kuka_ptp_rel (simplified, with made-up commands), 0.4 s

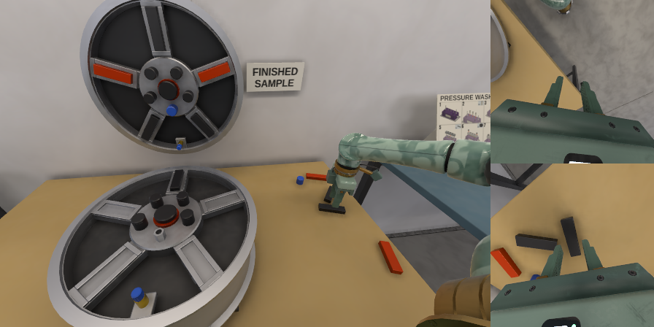R joints 121 85 -126 90 116 -86 -18, 426 -563 56, 0 0 -100, -73 68 0, 38. L joints 149 85 -115 117 156 -138 102, 385 423 269, -1 0 -100, -28 96 0, 35. Torso joints 235. Base. Head -32 34. Camera 187 -47 528, 71 -44 -56, -52 -85 0

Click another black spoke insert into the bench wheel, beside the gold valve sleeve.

R: PTP_REL {A1 -1.77, A2 -0.52, A3 -0.49, A4 -0.65, A5 -0.79, A6 2.83, A7 -1.28}
